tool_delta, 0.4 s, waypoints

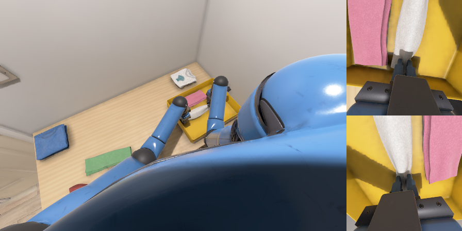R 257 787 481, 0 100 0, -50 0 86, 17. L 74 786 376, 18 98 11, 51 0 -86, 13. Base. Camera 831, 0 89 45, 100 0 0

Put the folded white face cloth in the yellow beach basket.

R500501501499500500535 L500500501499499500539 B500500500
